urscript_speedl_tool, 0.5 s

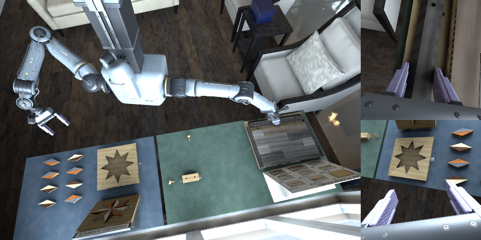R -735 989 404, 42 82 -39, -85 20 -48, 94. L 658 1293 567, 49 87 7, 15 0 -99, 47. Base. Camera 1331, -3 91 41, 100 4 0

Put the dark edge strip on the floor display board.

speedl(in_tool([0.000, 0.000, 0.000, 0.00, 0.00, 0.00]), a=5) # right
rq_move(0) # right
speedl(in_tool([-0.001, 0.010, 0.001, 0.02, -0.01, -0.02]), a=5) # left
rq_move(102) # left
set_base([0.000, 0.000, 0.000])
